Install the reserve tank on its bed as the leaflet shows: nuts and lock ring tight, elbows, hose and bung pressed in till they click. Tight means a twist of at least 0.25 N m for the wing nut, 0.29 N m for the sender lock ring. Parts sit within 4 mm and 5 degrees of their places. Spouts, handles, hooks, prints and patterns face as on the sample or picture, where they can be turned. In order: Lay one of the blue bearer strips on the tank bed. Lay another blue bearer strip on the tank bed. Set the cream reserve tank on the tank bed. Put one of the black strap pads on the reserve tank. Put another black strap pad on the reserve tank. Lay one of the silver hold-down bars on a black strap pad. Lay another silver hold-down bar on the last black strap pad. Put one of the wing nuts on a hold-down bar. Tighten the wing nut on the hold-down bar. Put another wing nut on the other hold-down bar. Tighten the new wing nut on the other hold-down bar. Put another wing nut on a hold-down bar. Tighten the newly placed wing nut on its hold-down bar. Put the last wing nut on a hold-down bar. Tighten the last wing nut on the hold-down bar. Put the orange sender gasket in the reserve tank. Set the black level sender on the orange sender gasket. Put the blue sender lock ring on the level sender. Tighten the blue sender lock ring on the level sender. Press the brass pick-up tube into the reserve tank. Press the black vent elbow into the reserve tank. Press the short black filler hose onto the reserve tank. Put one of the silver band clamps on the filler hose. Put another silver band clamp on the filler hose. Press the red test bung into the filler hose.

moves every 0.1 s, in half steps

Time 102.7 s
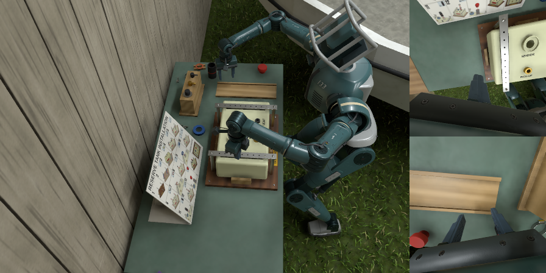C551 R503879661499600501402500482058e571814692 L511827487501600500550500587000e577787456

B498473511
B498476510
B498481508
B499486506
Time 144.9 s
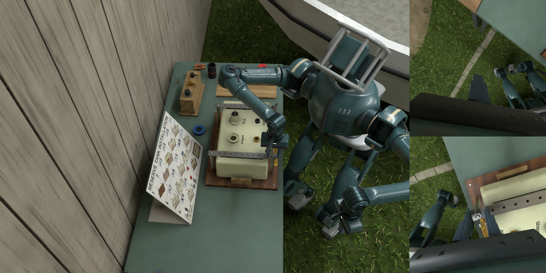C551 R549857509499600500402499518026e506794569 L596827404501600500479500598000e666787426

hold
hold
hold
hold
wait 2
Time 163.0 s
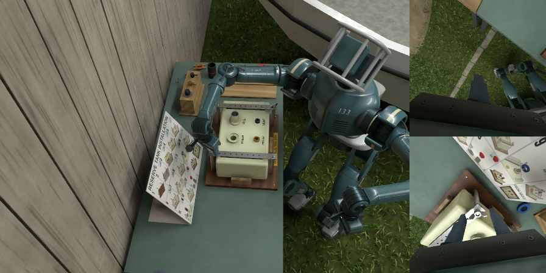C551 R483854518512598517422499563054e504799578 L596827404501600500479500598000e666787426

hold
R504498502498500501500
R518500513491502508500
R538500518481504515500
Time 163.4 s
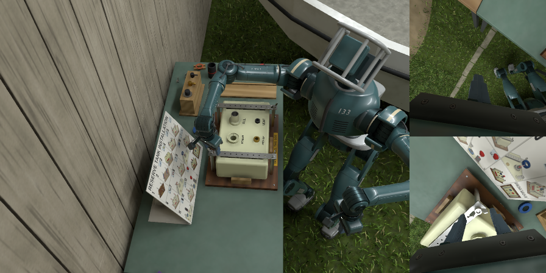C551 R485854519509599512423499564054e504798582 L596828404501600500479500598000e666787426

R551498500478508518500
R551498471480508516500
R532502451488508510500
R507502445497508503500
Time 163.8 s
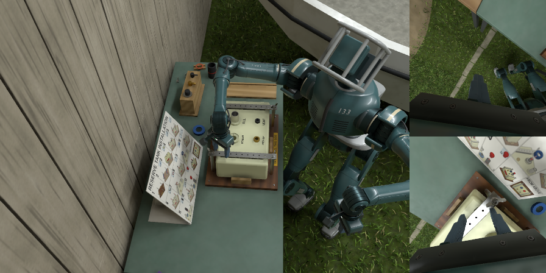C551 R494854513499600500427499569054e504798589 L596827405501600500479500598000e666787426

R483500450500508500500
R466500461500508500500
R451500481499508498500e501496473
R447502507500508500500
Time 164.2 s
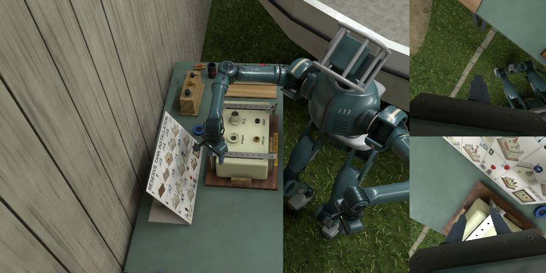C551 R486854507500600500432500573053e504798579 L596828404501600500479500598000e666787426

R462500533498508501500
R485500548498508501500
R509500549501508502500
R530500540501508502500
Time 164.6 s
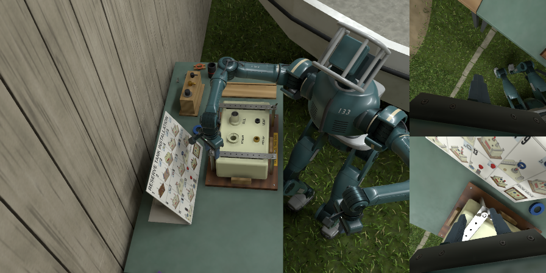C551 R484854515499600500436500577054e504798587 L596827404501600500479500598000e666787426

R546502519502508499500
R550500495502508499500
R535500467500508500500
R514500450500508500500
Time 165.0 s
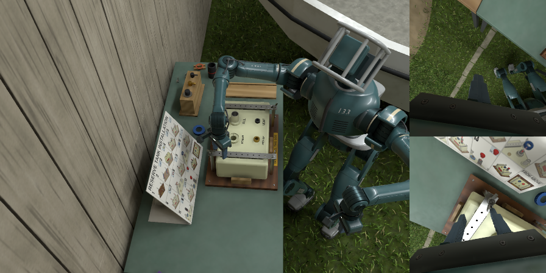C551 R492854513499600500441499581054e504798588 L596827405501600500479500598000e666787426

R489500448500508500500
R466500458500508500500
R451502481499508498500
R446500503499508498500
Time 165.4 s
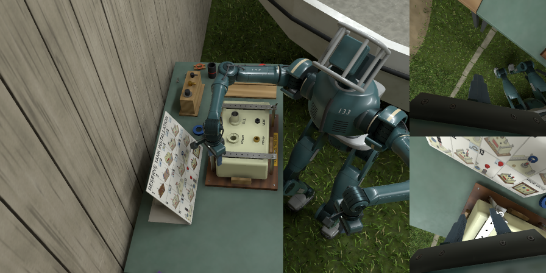C551 R485854506500600500447500584053e504798579 L596827404501600500479500598000e666787426

R460502530500508500500
R481502546500508503500
R506502549500508503500
R528500541500508500500e502492544
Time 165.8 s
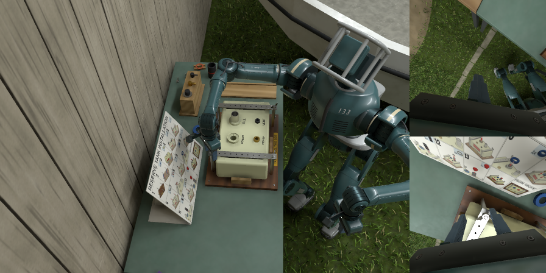C551 R483854514499600499452500588054e504799585 L596827404501600500479500598000e666787426

R545500520502508499500
R552500497502508499500
R540500470500508500500
R518500452500508500500
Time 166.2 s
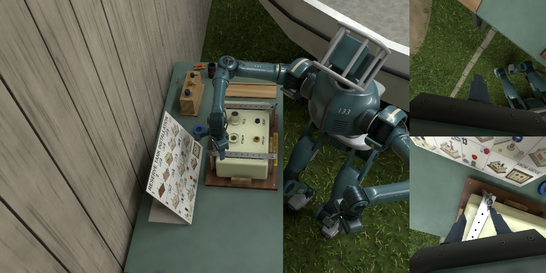C551 R491854512499600500457499590054e504797587 L596827405501600500479500598000e666787426

R491500448500508500500
R468500457500508500500
R450500479500508500500
R445500498498508501500
